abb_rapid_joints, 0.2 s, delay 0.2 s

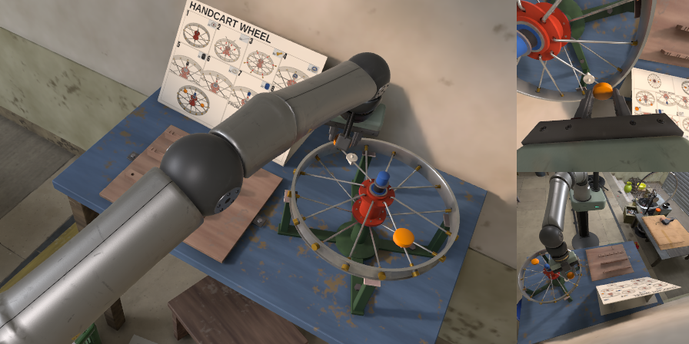R joints 20 63 9 39 2 61 -32, 799 -183 198, 32 9 -94, -26 96 0, 35. Torso joints 547. Camera 37 -334 916, 61 26 -75, 48 -87 9
MoveAbsJ [19.6,63.4,9.5,39.0,2.2,61.2,-32.5], vmax, fine, tool0;
g_MoveTo 34.6;
Set_torso [547.5];

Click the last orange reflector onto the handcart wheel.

MoveAbsJ [21.1,67.7,9.6,32.0,2.3,64.0,-34.6], vmax, fine, tool0;
g_MoveTo 0.4;
